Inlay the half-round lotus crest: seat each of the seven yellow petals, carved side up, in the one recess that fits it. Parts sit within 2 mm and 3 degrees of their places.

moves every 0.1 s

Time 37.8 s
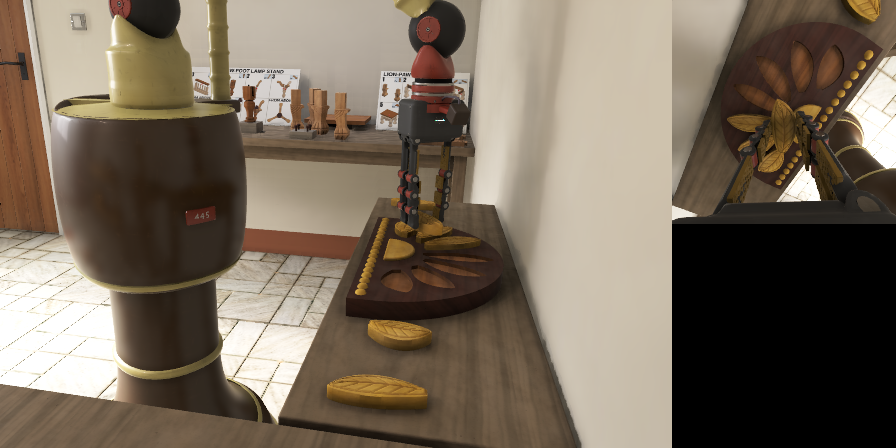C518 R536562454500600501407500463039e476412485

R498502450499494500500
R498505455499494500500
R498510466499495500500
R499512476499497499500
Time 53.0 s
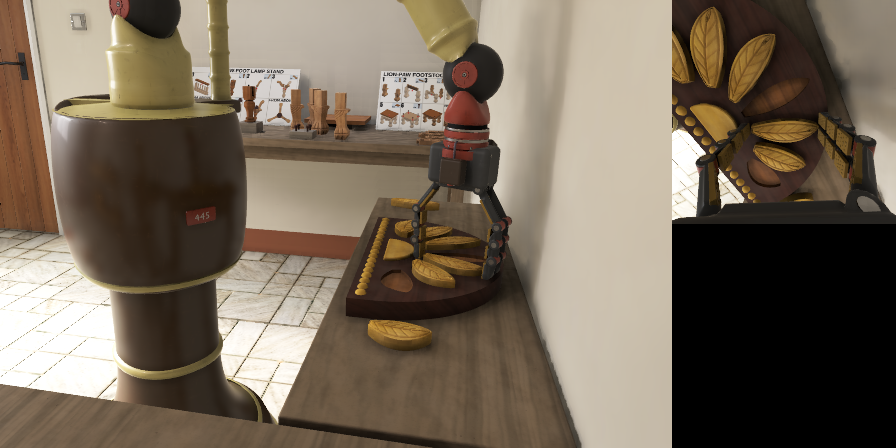C518 R546577442499600500580501440107e486428476

hold
hold
hold
R499491500
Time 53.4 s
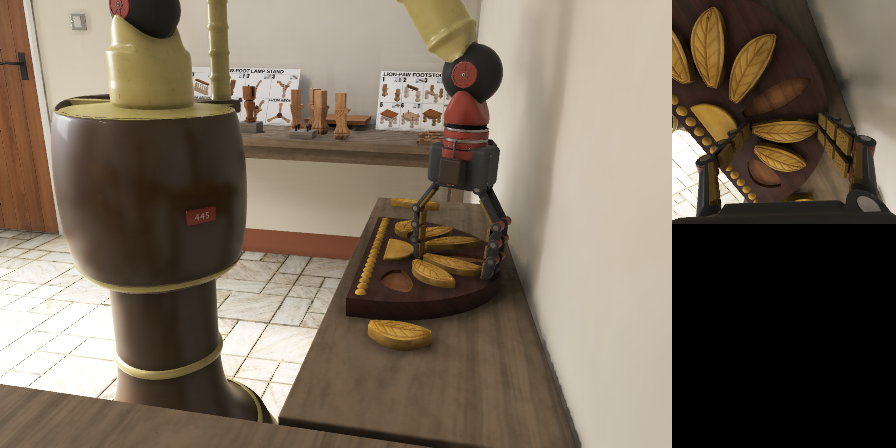C518 R546577442499600500580501440107e486428476

R499484503500499499517
R499477515500498499500
R498477530500497500500
R499483544500497500500
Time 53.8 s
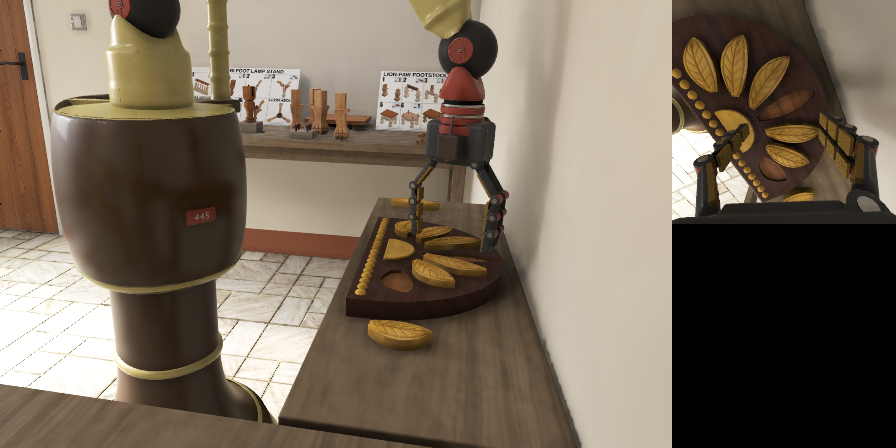C518 R546570448500600500582500443109e484421481

R499492553500496500500
R499497555500495500500
R499498555500496500500
R499499555501496500500
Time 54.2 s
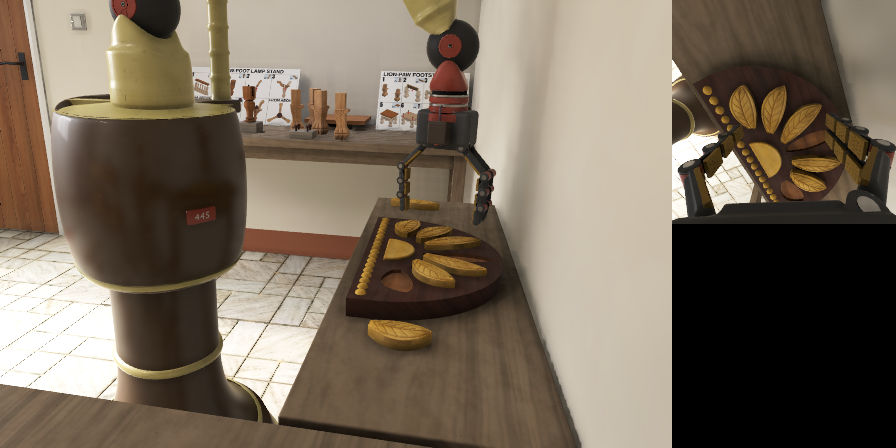C518 R546568474500600498586499448124e484415494

R499498556501496500500
R499498556501496500500
R499499556501495500500
R499499556501495500500
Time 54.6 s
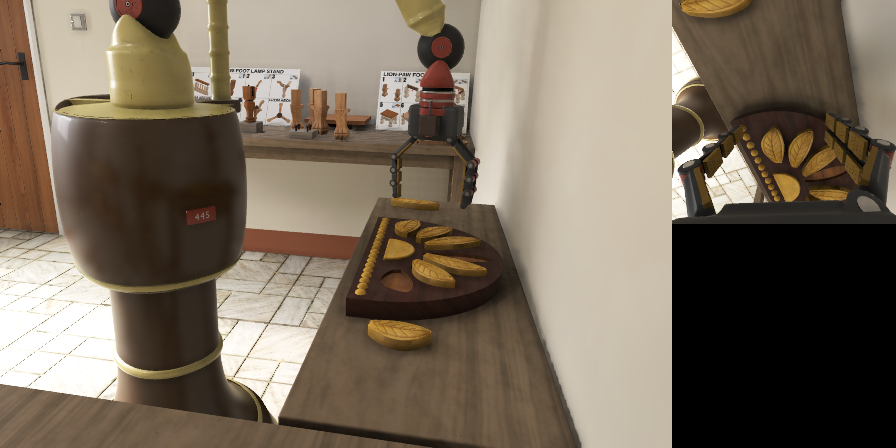C518 R546568495500600498589499453124e485413507

R500498556501496500500
R500498556501496500500
R499499555502496500500
R499499555502496500500
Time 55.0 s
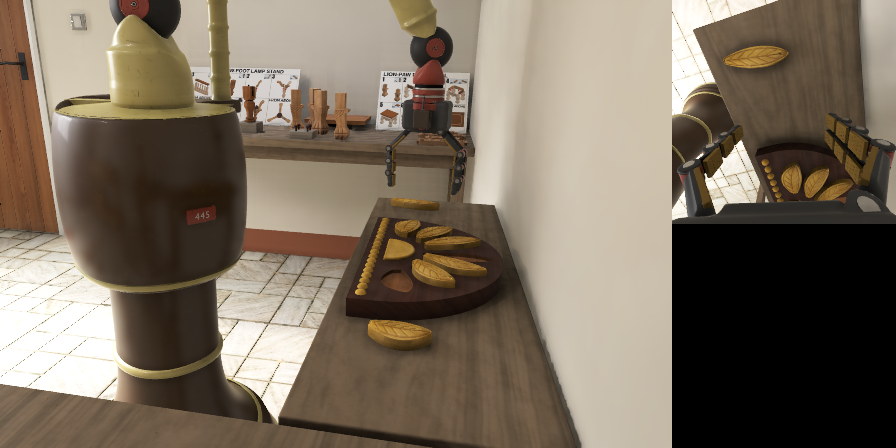C518 R546568522500600499592499460124e485412521

R499500555501496500500
R500502553501496499500
R500506548501496499500
R499513537501496500500
